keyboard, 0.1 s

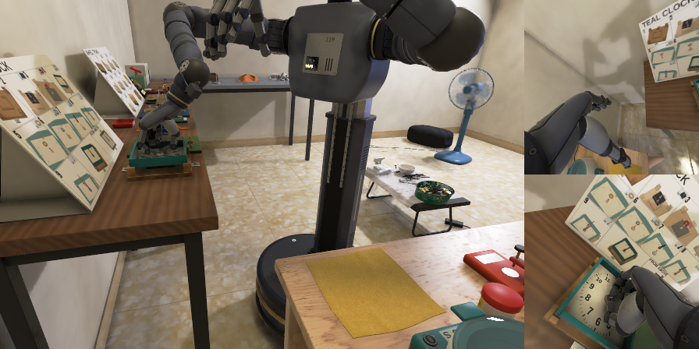R -256 271 733, 0 100 0, -94 0 -34, 4, tips 16 33 107, 19 59 109, 7 45 69, -10 41 63, -22 41 56. L -35 13 526, 0 100 0, 69 0 72, 96, tips 15 12 123, 21 -106 124, 4 -106 125, -13 -107 122, -28 -104 102. Base. Camera 1166, 1 40 92, 100 -2 0

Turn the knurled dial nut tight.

R> x4 thumb 0 -4 2 index -1 5 2
